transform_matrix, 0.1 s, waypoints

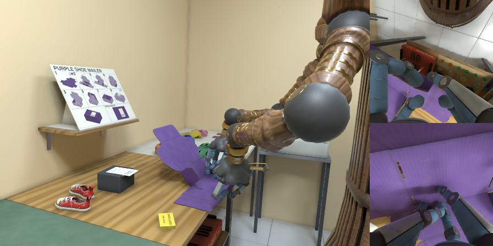R 546 -74 31, 21 13 -97, 82 52 25, 0, tips 0 29 160, 31 5 189, -1 37 190, -33 3 189. L 409 185 37, 12 -39 -91, -86 43 -29, 14, tips 0 0 179, 34 0 132, 0 -34 132, -34 0 132. Base. Camera 206 1184 471, 37 -91 -16, -92 -38 3
right matrix: -0.533 0.818 0.214 0.546 0.846 0.517 0.131 -0.074 -0.003 0.251 -0.968 0.031; gripper: 0.000; thumb: 0.000 0.029 0.160; index: 0.031 0.005 0.189; middle: -0.001 0.037 0.190; ring: -0.033 0.003 0.189
left matrix: -0.503 -0.856 0.115 0.409 -0.817 0.427 -0.388 0.185 0.283 -0.289 -0.915 0.037; gripper: 0.014; thumb: 0.000 0.000 0.179; index: 0.034 0.000 0.132; middle: 0.000 -0.034 0.132; ring: -0.034 0.000 0.132
base: 0.000 0.000 0.000

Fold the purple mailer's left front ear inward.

right matrix: -0.534 0.821 0.204 0.543 0.846 0.519 0.124 -0.074 -0.005 0.238 -0.971 0.017; thumb: 0.000 0.030 0.159; index: 0.042 -0.005 0.191; middle: -0.001 0.034 0.190; ring: -0.033 0.000 0.190
left matrix: -0.453 -0.881 0.138 0.411 -0.845 0.375 -0.380 0.180 0.283 -0.289 -0.915 0.039; thumb: 0.000 0.001 0.179; middle: 0.000 -0.035 0.132
